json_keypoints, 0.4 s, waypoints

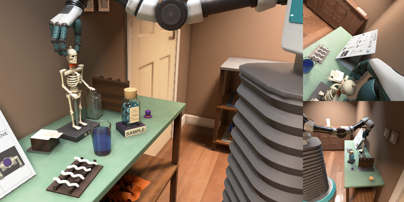R 655 -255 290, 1 1 -100, 43 90 1, 51, tips 14 14 125, 24 80 126, 6 80 125, -10 41 63, -21 39 58. Base. Camera 437 584 427, -5 -94 -34, -100 5 2
{"arm": {"points": [653.4, -255.8, 410.3, 639.3, -286.6, 289.9, 670.0, -222.6, 290.8], "thumb": [14.4, 13.8, 124.6], "index": [23.9, 80.0, 125.8], "middle": [6.4, 79.6, 125.0], "ring": [-9.8, 41.3, 62.8], "little": [-21.0, 39.2, 58.0]}, "base": [0.0, 0.0, 0.000]}

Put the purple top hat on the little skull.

{"arm": {"points": [652.9, -256.2, 419.6, 638.7, -287.2, 299.1, 669.7, -222.7, 300.1], "thumb": [14.9, 13.7, 124.6], "index": [23.9, 80.2, 125.7], "middle": [6.4, 79.8, 124.9], "ring": [-9.8, 40.3, 65.4], "little": [-21.1, 39.2, 59.5]}, "base": [0.1, 0.1, 0.000]}
